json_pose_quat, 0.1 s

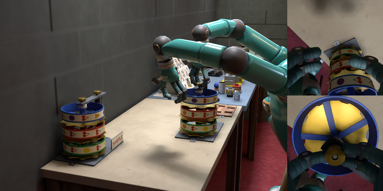R 450 127 222, 0 0 -100, 68 -73 0, 20, tips 0 -21 129, 12 18 130, -12 15 130. L 505 329 204, -14 -22 -97, 84 -55 0, 41, tips 0 29 130, 12 -28 131, -12 -28 131. Base. Camera 82 1750 597, 35 -90 -24, -93 -36 -1
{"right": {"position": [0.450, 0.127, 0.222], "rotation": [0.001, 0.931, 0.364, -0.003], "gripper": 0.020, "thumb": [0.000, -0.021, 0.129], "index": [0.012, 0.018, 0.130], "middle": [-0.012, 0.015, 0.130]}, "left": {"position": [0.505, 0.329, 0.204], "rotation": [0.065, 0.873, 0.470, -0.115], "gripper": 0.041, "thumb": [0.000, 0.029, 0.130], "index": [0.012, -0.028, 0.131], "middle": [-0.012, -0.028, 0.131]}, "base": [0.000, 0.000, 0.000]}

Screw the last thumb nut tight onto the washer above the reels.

{"right": {"position": [0.451, 0.129, 0.222], "rotation": [0.002, 0.991, 0.132, -0.001], "gripper": 0.005, "thumb": [0.000, -0.014, 0.126], "index": [0.012, 0.010, 0.126], "middle": [-0.012, 0.011, 0.128]}, "left": {"position": [0.506, 0.329, 0.204], "thumb": [0.000, 0.030, 0.130], "index": [0.012, -0.029, 0.131], "middle": [-0.012, -0.029, 0.131]}}
